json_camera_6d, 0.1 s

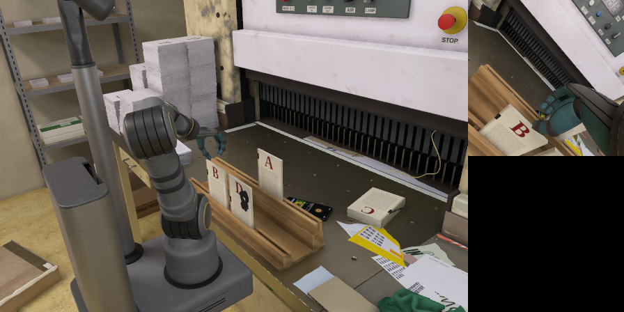R -61 -7 1160, 24 82 52, 80 -47 38, 24, tips 13 21 105, 18 58 105, 4 57 105. Base. Camera 1565, -6 -90 -42
{"arm": {"position": [-0.061, -0.007, 1.160], "rotation": [-0.553, -0.322, 0.769, 0.798, -0.472, 0.376], "gripper": 0.024, "thumb": [0.013, 0.021, 0.105], "index": [0.018, 0.058, 0.105], "middle": [0.004, 0.057, 0.105]}, "base": [0.000, 0.000, 0.000]}

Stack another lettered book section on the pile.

{"arm": {"position": [-0.060, 0.001, 1.165], "rotation": [-0.552, -0.322, 0.769, 0.798, -0.472, 0.376], "gripper": 0.023, "thumb": [0.013, 0.021, 0.105], "index": [0.017, 0.057, 0.105], "middle": [0.004, 0.057, 0.105]}, "base": [0.000, 0.000, 0.000]}
